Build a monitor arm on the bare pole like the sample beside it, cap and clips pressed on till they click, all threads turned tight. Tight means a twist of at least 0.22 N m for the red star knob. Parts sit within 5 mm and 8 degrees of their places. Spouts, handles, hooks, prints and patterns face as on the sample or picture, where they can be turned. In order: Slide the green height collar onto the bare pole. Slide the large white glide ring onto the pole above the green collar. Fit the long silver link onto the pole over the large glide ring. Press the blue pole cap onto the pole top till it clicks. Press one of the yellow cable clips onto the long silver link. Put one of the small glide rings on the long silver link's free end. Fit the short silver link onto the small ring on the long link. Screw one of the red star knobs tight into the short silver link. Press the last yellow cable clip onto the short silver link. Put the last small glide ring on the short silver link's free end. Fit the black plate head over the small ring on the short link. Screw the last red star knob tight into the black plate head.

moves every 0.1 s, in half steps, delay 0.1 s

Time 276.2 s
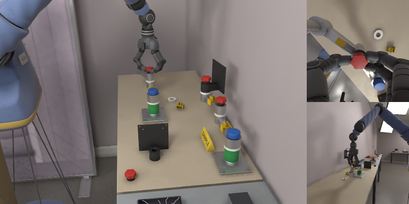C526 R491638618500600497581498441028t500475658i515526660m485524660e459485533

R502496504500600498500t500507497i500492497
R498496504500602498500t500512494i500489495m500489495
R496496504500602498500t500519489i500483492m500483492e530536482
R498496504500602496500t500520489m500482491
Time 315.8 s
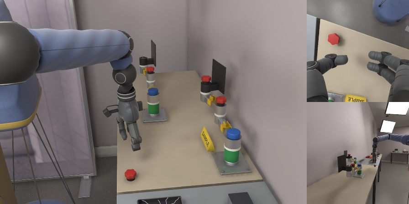C526 R476657482501600502465499594046t500465659i515534660m485534660e427544389

R497524406496500502500e433560449
R497526422e443554459
R497530450
R500528478
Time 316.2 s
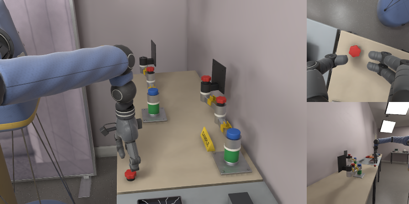C526 R476663465500600501465499594046t500465659i515534660m485534660e415555380

R500518496
hold
hold
hold
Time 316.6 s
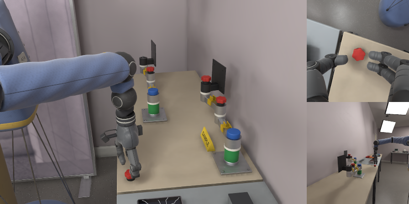C526 R476666464500600500465500594046t500465659i515534660m485534660e415555380

hold
R498508502
R500522502e502518498
R500532502e504526498
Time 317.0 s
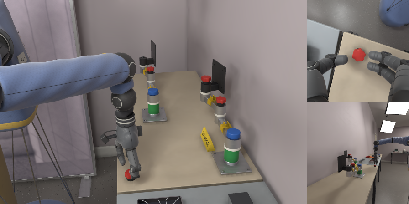C526 R476668464500600500465500594046t500465659i515534660m485534660e416556380

R498536500t500503500i500495500m500495500e502528498
R498532500t500510500i500488500m500488500e502520500
R498522502t500510500i500488500m500488500e500520500
R498508502t500503499i500499499m500499499e496518496
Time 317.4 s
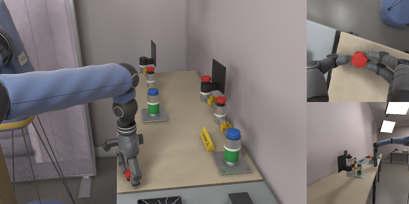C526 R476675464500600500465500594030t500472659i515525661m485525661e417560380

R498500502500500500500t500508497i500495497m500496497e494518494
Rt500516492i500489494m500489494
Rt500520490i500484492m500484492
hold
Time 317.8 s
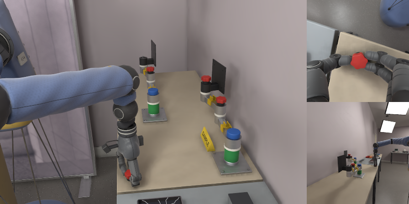C526 R476676464500600500465500594027t500476657i515525659m485525659e417562380

Rt500519491i500482492m500483493
hold
hold
R498478502t500518491i500483493
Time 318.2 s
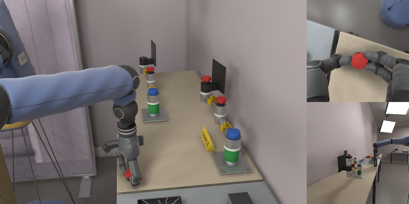C526 R476676464500600500465500594026t500476657i515525659m485525659e417562380

R498458506
R498448526
R499448550
R503452580500498500500t500517492i500484493m500484493e559452541
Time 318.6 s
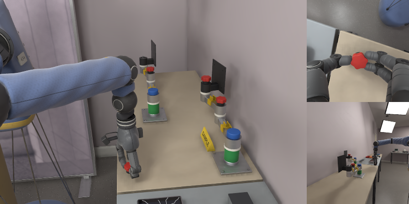C526 R476667469500600500465500594026t500476657i515525659m485525659e420558382

R502460600m500485493e577442557
R502464610500496500500
R500466610500496502500t500516492i500485493
R502466610502496502500m500485494e579452575
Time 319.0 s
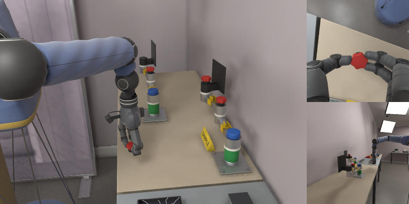C526 R477659491500600499463501593027t500476657i515525659m485525659e438545396

R502466610502496500500e575452579
R502466610502496500500e569456579
R500466612502496500500e567460585
R502466610502496500500e561462587
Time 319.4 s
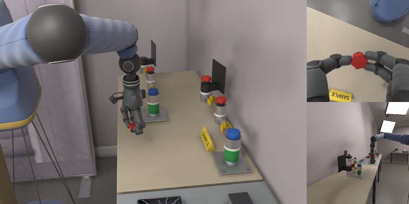C526 R478653514500600499460501592027t500476657i515525659m485525659e454534415

R502464610502496500500e557464589
R502466608502496502500e551468587
R502464610502496502500
R502466610500496500500
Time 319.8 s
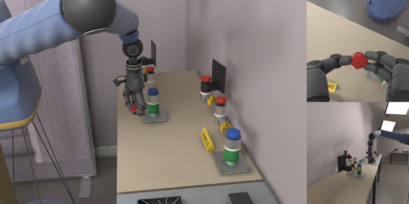C526 R479646537499600499457500591027t500476657i515525659m485525659e467525436

R502464610500496500500e541472595
R500466610502496500500e533470594
R500466610502496500500
R502466610502496500500
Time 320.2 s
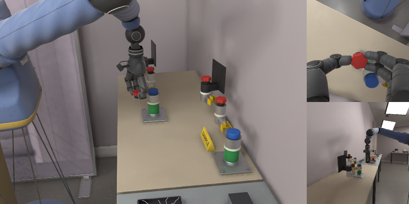C526 R480639560499600499455500589027t500476657i515525659m485525659e475518458

R502466610502496500500e523482594
R502466608500496500500e519480596
R502464608500496500500e515480596
R500464610502496500500e511484594
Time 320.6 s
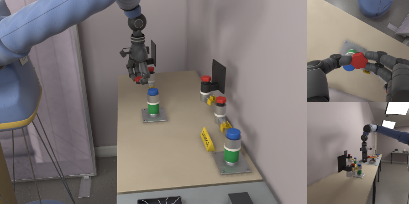C526 R481634580499600499453500588027t500476657i515525659m485525659e478515475

R502466610502496500500e507484594
R502466610502496500500e505488596
R502466610500496498500e501488596
R500468608500496498500e484468602
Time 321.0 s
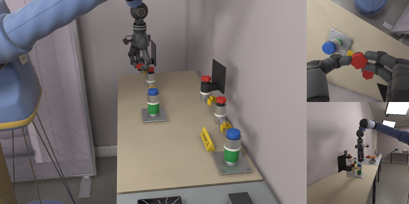C526 R482626606498600499450500587027t500476657i515525659m485525659e479510502

R500466610502496500500e470454604
R502464610502496500500e473464602
R502466608e481486598
R502468604502498498500e483496594
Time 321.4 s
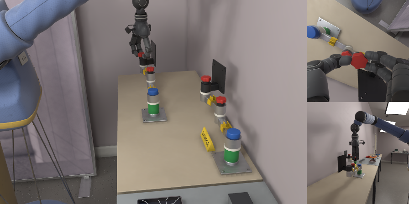C526 R483619629498600499448500585027t500476657i515525659m485525659e473502524

R503474596502498498500e483500586
R501492574
R499514550
R498526526
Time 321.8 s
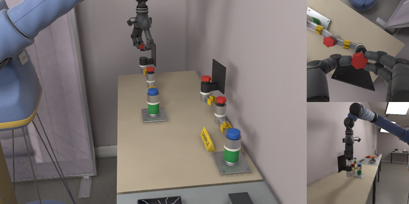C526 R484618645498600499447500585027t500476657i515525659m485525659e471503539

R498526510
R498514500
hold
hold
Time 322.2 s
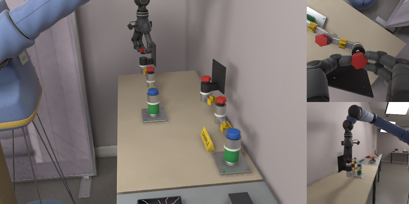C526 R484622646499600500447500585027t500476657i515525659m485525659e472505540

hold
R496506502
R494514502498498500500
R494518500
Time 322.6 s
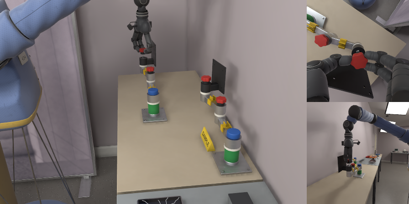C526 R484623646499600499447500585027t500476657i515525659m485525659e472506541

R494516500
R496514500
R498510500500506498500
R498504500500538498500e508516500
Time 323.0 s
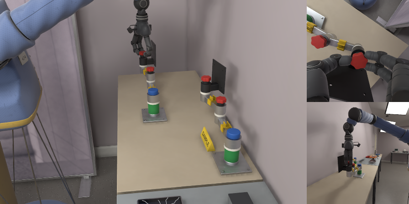C526 R483626646499600499448500585027t500476657i515525659m485525659e473508541

R496500502500570498500
R496500502500586498500
R496500502500584498500e518530498
R496500502500554498500
